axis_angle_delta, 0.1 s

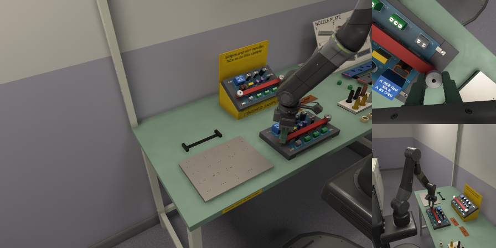R 373 103 56, 0 0 -100, -68 73 1, 27. Base. Camera -99 714 693, 72 -33 -61, -48 -88 -8

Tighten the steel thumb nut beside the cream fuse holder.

position: 0.1 0.0 0.1; rotation: -0.14 0.06 0.99 0.2; gripper: 4.2
base: 0.0 0.0 0.0
